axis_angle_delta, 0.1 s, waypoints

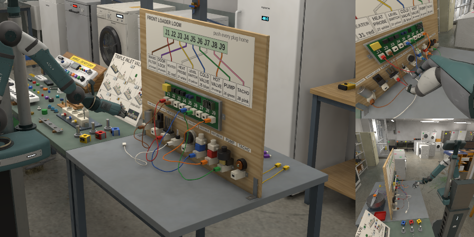R 138 526 240, -43 69 -58, 88 46 -11, 12, tips 15 28 124, 15 66 125, 6 43 74. Base. Camera 2076 -598 995, -76 56 -33, 60 80 -1

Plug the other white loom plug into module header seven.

position: 0.1 0.1 -0.1; rotation: -0.25 0.29 -0.93 0.1; gripper: 1.2; thumb: 0.0 -0.1 0.0; index: 0.0 0.0 0.0; middle: 0.0 0.0 0.0
base: 3.8 0.1 4.6
